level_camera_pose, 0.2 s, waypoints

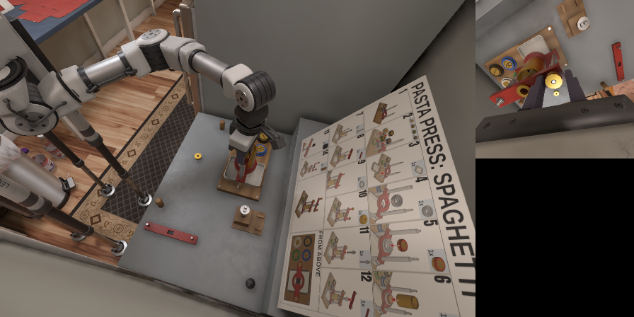R 50 514 347, -1 100 0, -48 0 -87, 36. Camera 753, 5 84 54, 100 -6 0
R512628337499600500452500413036

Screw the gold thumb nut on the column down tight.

R512628337499600500478500403042
